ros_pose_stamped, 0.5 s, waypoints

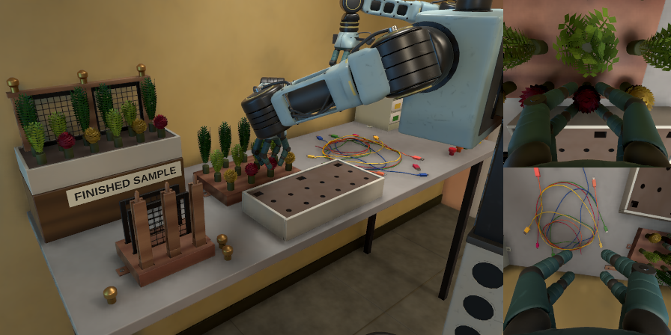R 483 -290 302, 0 0 -100, 0 100 0, 39, tips 19 -28 131, 19 27 131, -19 27 131, -19 -27 131. L 509 48 82, 0 0 -100, -18 -98 0, 23, tips 19 19 131, 19 -21 131, -19 -20 131, -19 20 131. Base. Camera -190 871 552, 63 -66 -41, -73 -69 0
right_pose: {position: {x: 0.4825, y: -0.2898, z: 0.3019}, orientation: {x: 0.000, y: -1.000, z: 0.000, w: 0.001}}
right_gripper: {position: 0.0388}
right_thumb: {thumb_x: 0.0186, thumb_y: -0.0278, thumb_z: 0.1310}
right_index: {index_x: 0.0186, index_y: 0.0272, index_z: 0.1312}
right_middle: {middle_x: -0.0186, middle_y: 0.0272, middle_z: 0.1312}
right_ring: {ring_x: -0.0186, ring_y: -0.0272, ring_z: 0.1312}
left_pose: {position: {x: 0.5087, y: 0.0478, z: 0.0824}, orientation: {x: -0.996, y: 0.089, z: 0.000, w: 0.001}}
left_gripper: {position: 0.0229}
left_thumb: {thumb_x: 0.0186, thumb_y: 0.0186, thumb_z: 0.1315}
left_index: {index_x: 0.0186, index_y: -0.0205, index_z: 0.1309}
left_middle: {middle_x: -0.0186, middle_y: -0.0203, middle_z: 0.1309}
left_ring: {ring_x: -0.0186, ring_y: 0.0198, ring_z: 0.1307}
base: {forward: 0.0000, left: 0.0000, turn_left: 0.000}

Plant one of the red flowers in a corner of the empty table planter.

right_pose: {position: {x: 0.4826, y: -0.2899, z: 0.3019}, orientation: {x: 0.000, y: -1.000, z: 0.000, w: 0.001}}
right_gripper: {position: 0.0393}
right_thumb: {thumb_x: 0.0186, thumb_y: -0.0281, thumb_z: 0.1312}
right_index: {index_x: 0.0186, index_y: 0.0276, index_z: 0.1312}
right_middle: {middle_x: -0.0186, middle_y: 0.0276, middle_z: 0.1312}
right_ring: {ring_x: -0.0186, ring_y: -0.0276, ring_z: 0.1313}
left_pose: {position: {x: 0.5017, y: 0.0444, z: 0.1252}, orientation: {x: -0.995, y: 0.095, z: 0.000, w: 0.001}}
left_gripper: {position: 0.0055}
left_thumb: {thumb_x: 0.0186, thumb_y: 0.0128, thumb_z: 0.1300}
left_index: {index_x: 0.0186, index_y: -0.0144, index_z: 0.1292}
left_middle: {middle_x: -0.0186, middle_y: -0.0141, middle_z: 0.1291}
left_ring: {ring_x: -0.0186, ring_y: 0.0135, ring_z: 0.1290}
base: {forward: 0.0000, left: 0.0001, turn_left: 0.000}
